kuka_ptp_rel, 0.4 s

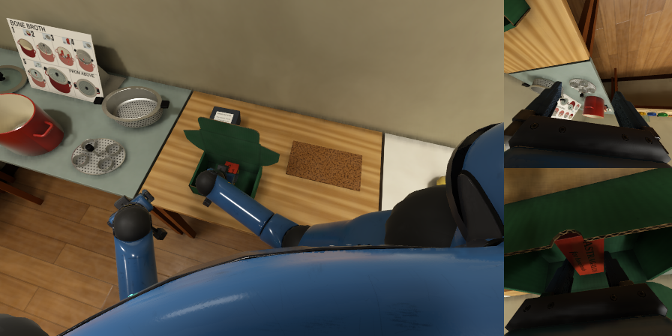R joints -37 9 77 -32 -76 75, 506 -36 54, 46 -29 -84, 54 84 0, 55. L joints -6 -22 133 -23 -77 34, 409 266 208, 55 32 -77, -50 87 0, 94. Torso joints 789. Base. Camera 91 -17 895, 44 -12 -89, -27 -96 0

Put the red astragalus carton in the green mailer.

R: PTP_REL {A1 -0.11, A2 -0.10, A3 0.12, A4 -0.01, A5 -0.07, A6 0.09}
R: GRIP(66.1)
L: PTP_REL {A1 -0.10, A2 0.02, A3 0.14, A4 -0.06, A5 -0.17, A6 0.03}
L: GRIP(44.4)
